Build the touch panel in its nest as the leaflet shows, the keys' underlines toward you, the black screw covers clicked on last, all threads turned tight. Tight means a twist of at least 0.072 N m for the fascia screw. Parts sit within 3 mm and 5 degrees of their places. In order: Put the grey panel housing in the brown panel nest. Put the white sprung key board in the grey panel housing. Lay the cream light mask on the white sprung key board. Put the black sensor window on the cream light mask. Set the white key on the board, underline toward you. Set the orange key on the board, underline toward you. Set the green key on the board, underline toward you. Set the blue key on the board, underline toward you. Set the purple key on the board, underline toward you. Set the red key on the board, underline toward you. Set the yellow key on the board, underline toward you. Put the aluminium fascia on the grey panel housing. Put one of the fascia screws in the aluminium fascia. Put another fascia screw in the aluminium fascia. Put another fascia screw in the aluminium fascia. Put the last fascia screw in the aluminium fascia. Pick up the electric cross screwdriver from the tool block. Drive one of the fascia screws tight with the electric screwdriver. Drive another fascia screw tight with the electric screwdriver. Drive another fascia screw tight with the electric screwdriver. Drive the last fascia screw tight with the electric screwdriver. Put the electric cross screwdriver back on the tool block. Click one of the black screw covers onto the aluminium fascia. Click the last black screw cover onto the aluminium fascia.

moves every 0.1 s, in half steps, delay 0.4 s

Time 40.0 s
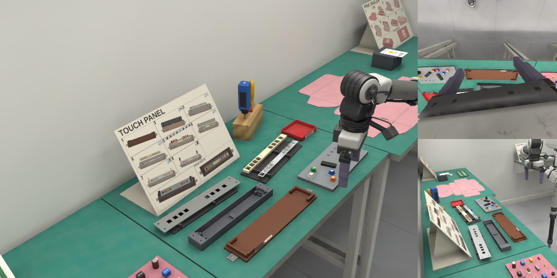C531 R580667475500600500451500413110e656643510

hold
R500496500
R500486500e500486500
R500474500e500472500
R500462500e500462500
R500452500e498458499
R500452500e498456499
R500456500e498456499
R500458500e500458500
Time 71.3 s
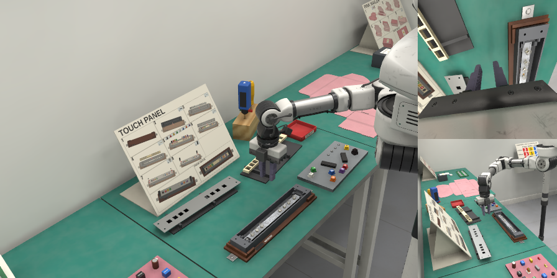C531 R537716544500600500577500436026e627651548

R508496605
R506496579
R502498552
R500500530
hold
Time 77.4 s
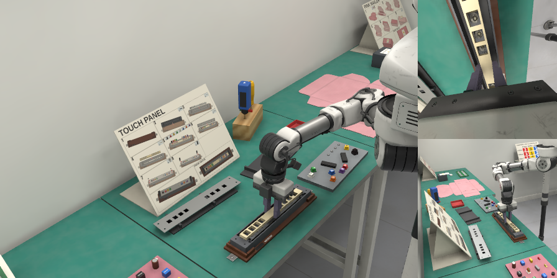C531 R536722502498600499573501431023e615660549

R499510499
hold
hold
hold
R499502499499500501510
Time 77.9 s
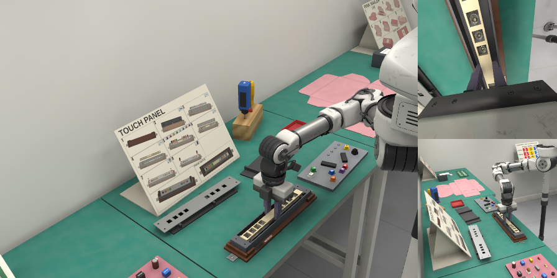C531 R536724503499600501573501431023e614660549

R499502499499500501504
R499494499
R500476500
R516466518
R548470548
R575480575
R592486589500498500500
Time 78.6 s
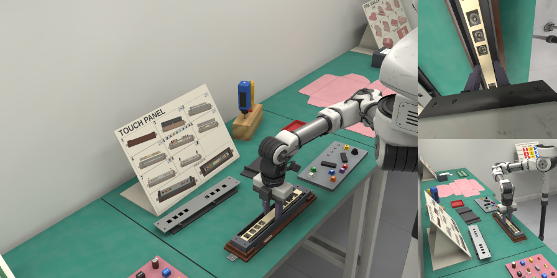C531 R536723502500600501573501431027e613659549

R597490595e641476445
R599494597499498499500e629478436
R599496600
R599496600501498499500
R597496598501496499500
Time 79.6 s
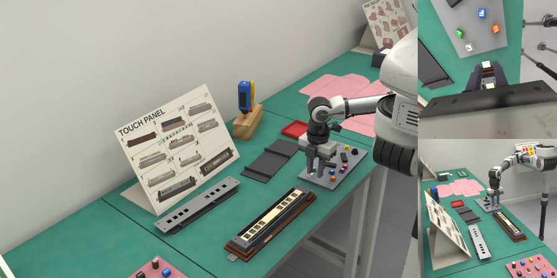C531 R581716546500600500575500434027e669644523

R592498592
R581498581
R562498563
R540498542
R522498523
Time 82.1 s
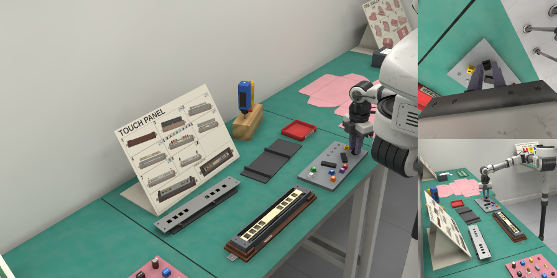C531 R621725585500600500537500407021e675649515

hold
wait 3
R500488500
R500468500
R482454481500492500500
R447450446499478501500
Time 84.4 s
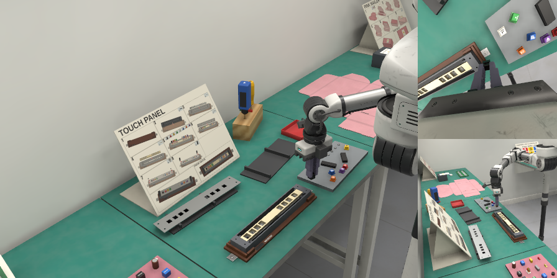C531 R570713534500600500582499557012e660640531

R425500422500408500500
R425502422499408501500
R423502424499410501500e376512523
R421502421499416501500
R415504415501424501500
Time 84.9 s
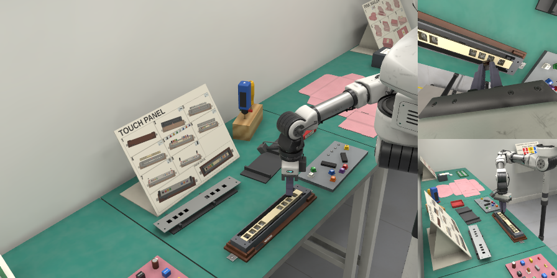C531 R546713512501600501501499600012e627640548

R421504421501442501500
R434504436499466501500
R452504455499484501500
R468504469
R481506480500498500500
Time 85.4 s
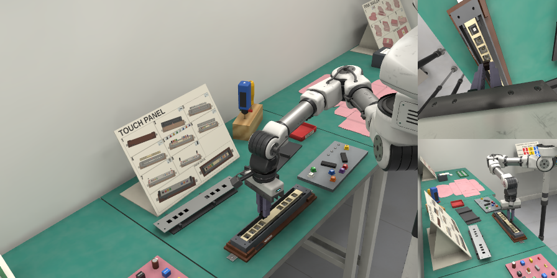C531 R524714490500600501433499574012e589642550

R488506487
R493504496
R499502499
hold
R500500500
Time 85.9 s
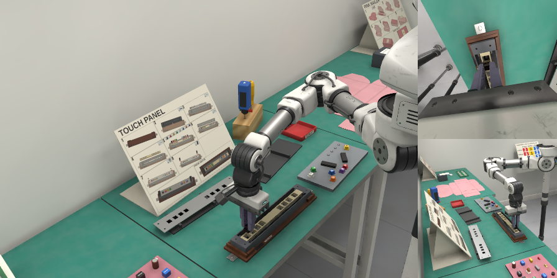C531 R516715481500600501427499569012e576643547

hold
R500504500
R500512500
R499516499
R499514499
R500512500
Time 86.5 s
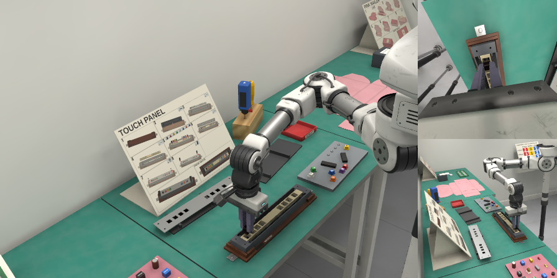C531 R515716481500600501427499569012e576644547

R500512500
R500516500
R500520500
R501522501
R501522501
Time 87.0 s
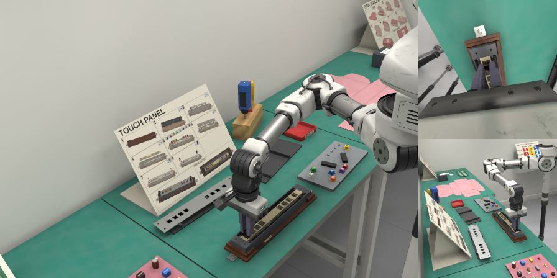C531 R515719481499600501427499569012e575645546

hold
hold
R501510501
R501500501
R500492500
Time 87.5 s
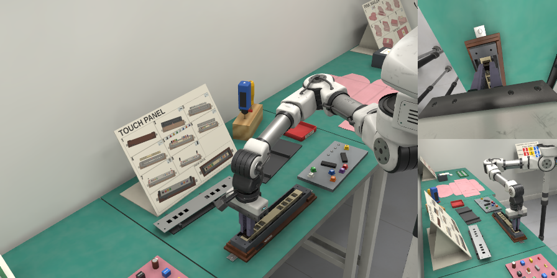C531 R515719481499600501427498569012e575645546

R500486500500500500500
R500488500
hold
hold
hold
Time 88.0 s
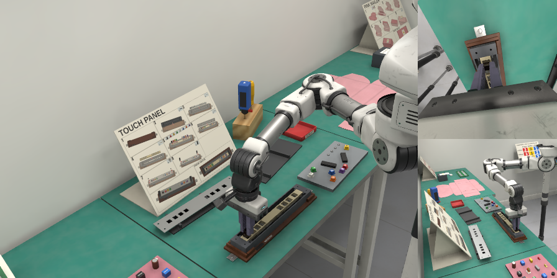C531 R515718481499600501427499569012e575644547

hold
R500502500
R501506499
R501510499
R500512500
R499514501
R500514500
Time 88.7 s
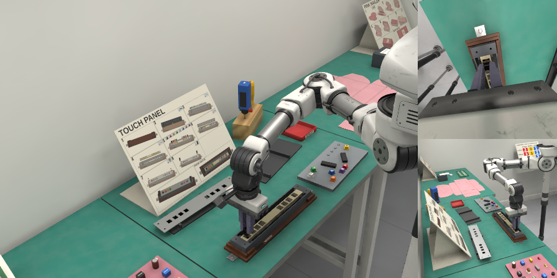C531 R515718481499600501427499569012e575644547

R500518500
R500522500
hold
hold
R501510501
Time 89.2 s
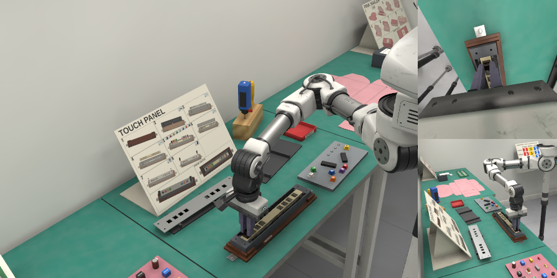C531 R515719481499600501427498569012e575645546

R501500501
R500492500
R500486500
hold
R500496500
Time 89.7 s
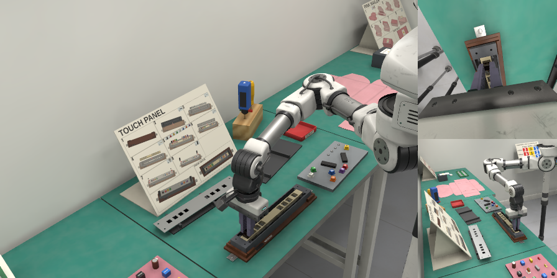C531 R515719481499600501427499569012e575645547

hold
hold
hold
R501504501
R501506501
R501510501
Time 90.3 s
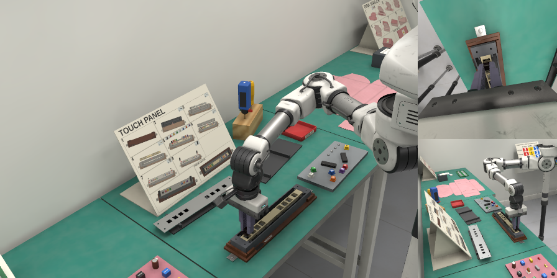C531 R515717481499600501427499569012e575644547

R500512500
R500514500
R500514500
R500518500
R500522500
R499514501
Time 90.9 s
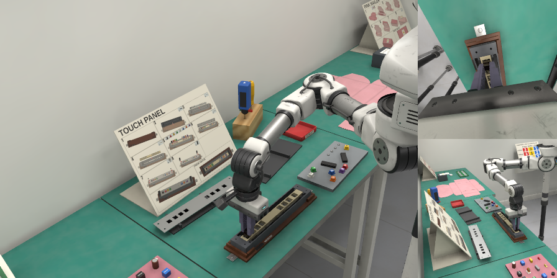C531 R516719481499600501427499569012e575645547

hold
hold
hold
R500500500500498500510
R500500500500498500509
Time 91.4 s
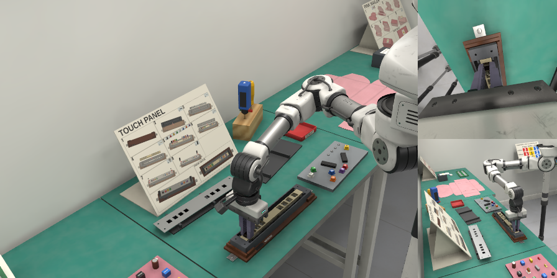C531 R516722481499600501427499569012e575646546

R501500499500500500500
hold
hold
hold
R500492500
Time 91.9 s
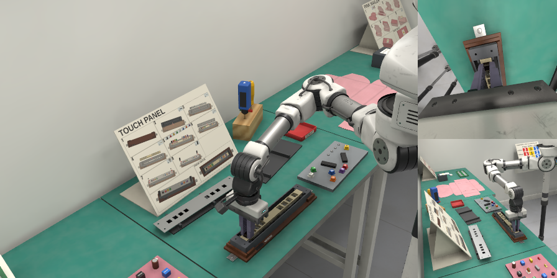C531 R516722481499600501427499568021e575646546

R500474500
R514462517500510500500
R538464549500526500500
R554474570500548500500e601486523
R557486573500572500500e607496518
R554494567499586499500e600500510
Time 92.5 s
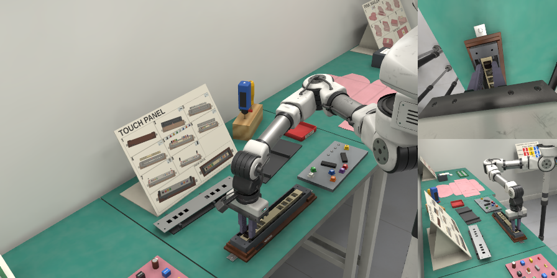C531 R516718481499600501427499569021e578643547

R550498563499590499500e596504503
R549500561501590499500e589504499
R549502561501590499500e587506493
R548504560500588500500
R548504560500588500500
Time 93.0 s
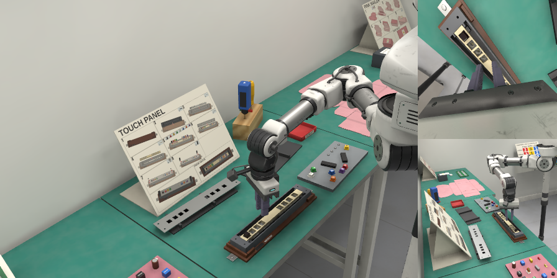C531 R530713499500600500479500598021e606642551

R548504560500590500500
R548502560500590500500
R548502560500590500500
R548504560500590497500e566510474
R549504561500590497500e563516471
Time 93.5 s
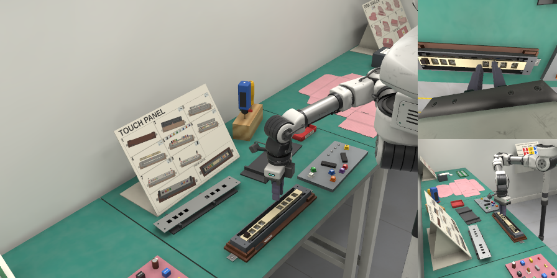C531 R544714516500600500560500580021e629643547

R547502562500588500500e561512468
R547502562500588500500
R552504564500590500500
R554504567501580499500
R554504570501560499500
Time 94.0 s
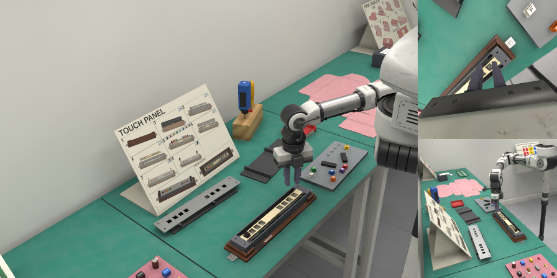C531 R557715532500600500600500506021e648646539

R548502560500538500500
R534502542500516500500
R520502525501504499500
hold
hold
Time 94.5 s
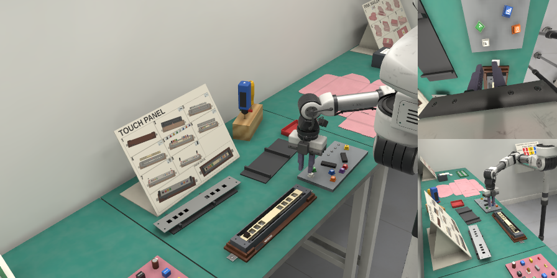C531 R572716550500600500580500440021e660647531

hold
R500518500500502500500
R499536501500504500500e500528500
R499542501e496530501
R499538499
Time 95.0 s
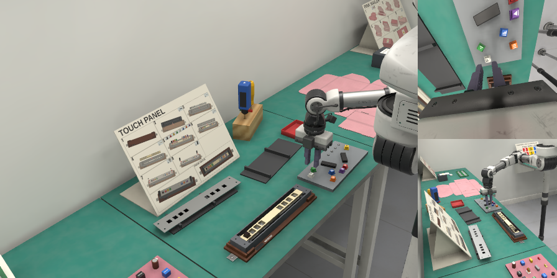C531 R575716555500600500578500437021e661646530

R499526499
R500516500
R501508501
hold
R500500500
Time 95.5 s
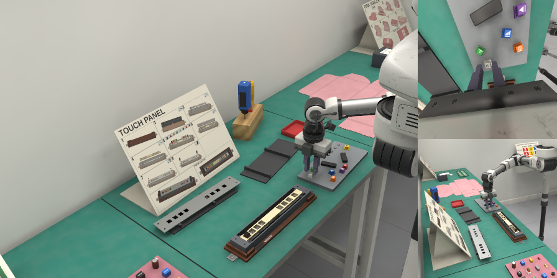C531 R575725554500600500577500436021e661652530

hold
R500500500500500500479
hold
hold
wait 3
R500496500
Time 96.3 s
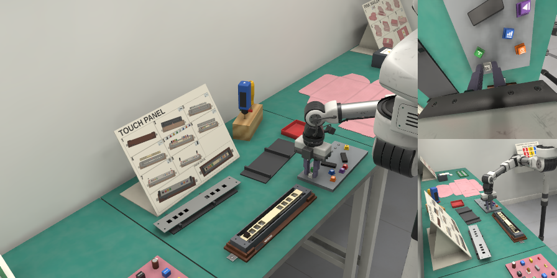C531 R575726555500600500577500436021e661653530

R500480500
R497462497500496500500
R485454478500468500500
R470458459500436500500
R468468454500418500500
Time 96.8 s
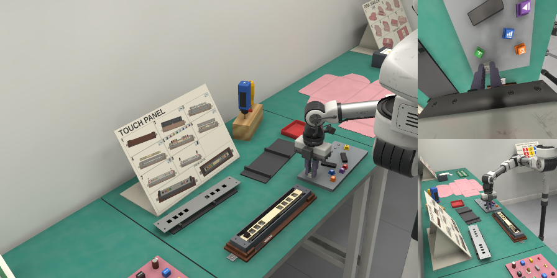C531 R575725555500600500577500436012e661652530

R470478457500410500500
R470486459500408500500e480490516
R470490459500408500500
R470492459499408499500
R469492458500406500500
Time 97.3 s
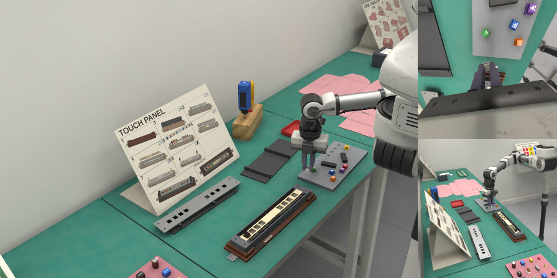C531 R569715546500600501598500480012e657644534

R470496457499406501500
R472496458499408501500
R470496459500408500500
R469498458500408500500
R469500458500408500500e458502520
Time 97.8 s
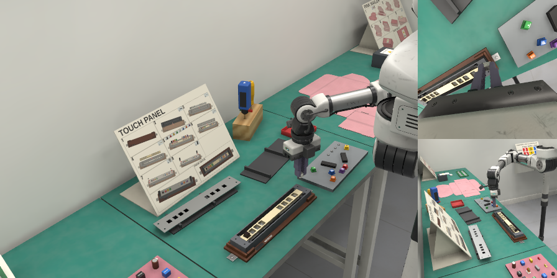C531 R562712536500600501583499556012e651642538

R472500458499406501500
R470502459499406501500
R469504458500408503500
R466510452501416501500
R466514452500430500500
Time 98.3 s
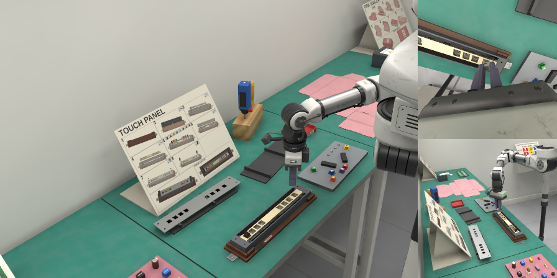C531 R553712525500600501510499600012e641640543

R474516464500454500500
R484518477499478501500
R492516488
R496512496500500500500
R499506499
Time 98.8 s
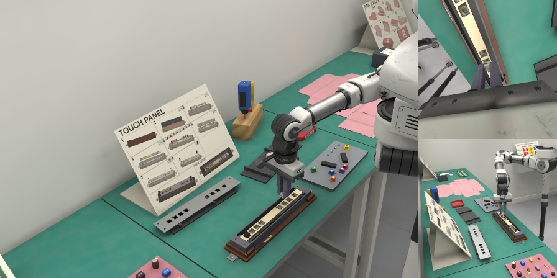C531 R544714512499600500431499573012e624640549

hold
hold
R500508503
R500516503
R501516501
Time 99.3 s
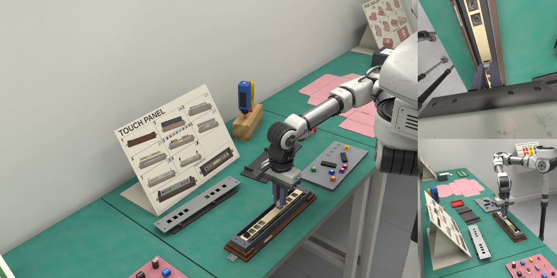C531 R542717509499600500427499569012e622642549

R500514500
R500512500
R500510500
hold
hold
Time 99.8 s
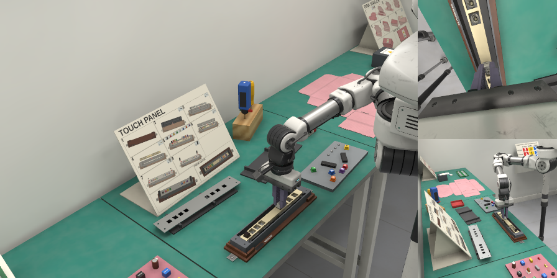C531 R542720510499600500428499569012e622644549

hold
R500502500500498500510
R500502500500498500509
hold
hold
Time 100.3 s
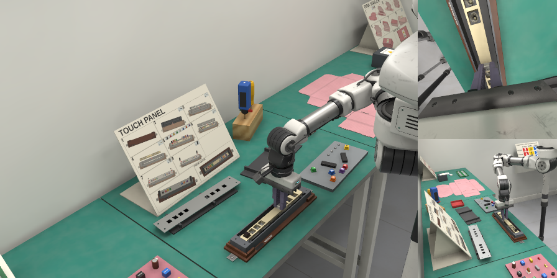C531 R542722510499600500428499569012e622644549

R500490500
R500472500
R514464512501508499500
R543468534503522497500
R567476555503542494500
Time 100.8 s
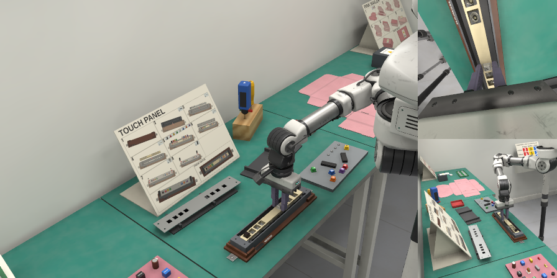C531 R542721510499600500427499568021e622644549

R584484567503568492500
R592494572505584487500e593484459
R595500573505590485500e586490458
R595504573502592485500
R595506573499592484500
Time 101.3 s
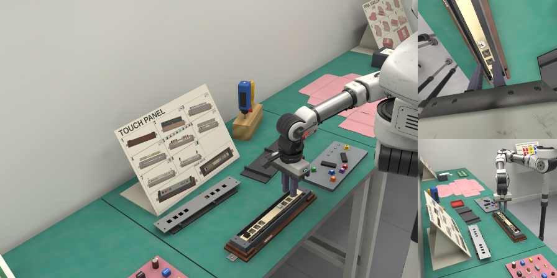C531 R556714520503600502452500588021e638636544

R588506568499582487500
R581506561499564490500
R565504549497540494500
R544502535499518496500
R525502521500506497500
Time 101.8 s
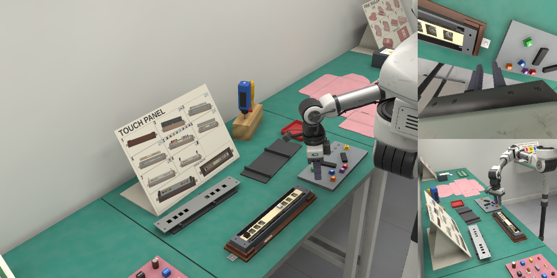C531 R581715540515599494534500594021e659634532

hold
R501500501
hold
hold
R500518500
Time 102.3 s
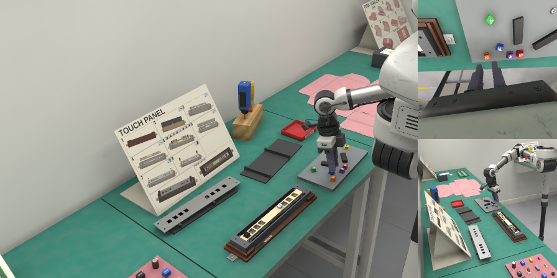C531 R592715548517598490552500585021e665633527

R500536500
R500542500
R500538500
R500528500e500524503
R500516500
R500508500
